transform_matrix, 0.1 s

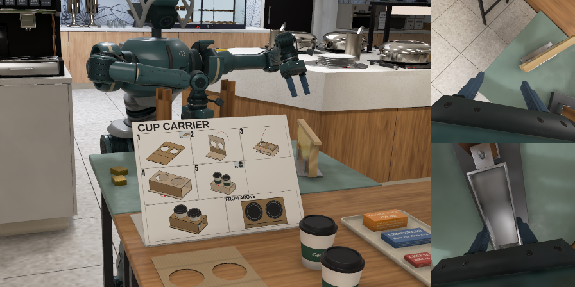R 443 -49 95, 0 0 -100, 97 22 0, 53. L 388 433 222, 41 13 -90, 31 -95 1, 80. Base. Camera 1907 -880 572, -82 51 -27, 52 85 3
right matrix: -0.224 0.975 -0.004 0.443 0.975 0.224 0.000 -0.049 0.001 -0.004 -1.000 0.095; gripper: 0.053
left matrix: 0.859 0.306 0.410 0.388 0.279 -0.952 0.125 0.433 0.429 0.007 -0.903 0.222; gripper: 0.080
base: 0.000 0.000 0.000

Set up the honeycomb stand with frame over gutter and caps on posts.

right matrix: -0.224 0.975 -0.002 0.443 0.975 0.224 0.001 -0.049 0.001 -0.002 -1.000 0.095; gripper: 0.040
left matrix: 0.859 0.306 0.410 0.388 0.279 -0.952 0.125 0.433 0.428 0.007 -0.904 0.222
